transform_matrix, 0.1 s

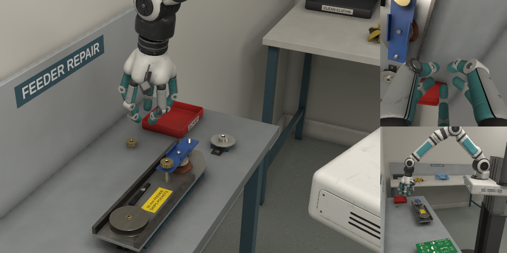R 652 83 126, 14 2 -99, 97 -21 13, 35, tips 0 -25 147, 24 -8 147, 15 20 146, -15 21 146, -24 -7 146. Base. Camera -178 808 725, 60 -62 -50, -71 -70 2
matrix: 0.210 0.968 0.136 0.652 0.977 -0.214 0.016 0.083 0.044 0.130 -0.991 0.126; gripper: 0.035; thumb: 0.000 -0.025 0.147; index: 0.024 -0.008 0.147; middle: 0.015 0.020 0.146; ring: -0.015 0.021 0.146; little: -0.024 -0.007 0.146
base: 0.000 0.000 0.000

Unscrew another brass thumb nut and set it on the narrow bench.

matrix: 0.508 0.840 0.189 0.605 0.853 -0.522 0.028 0.094 0.122 0.147 -0.982 0.139; thumb: 0.000 -0.026 0.147; middle: 0.014 0.021 0.146; ring: -0.015 0.020 0.147; little: -0.025 -0.007 0.146
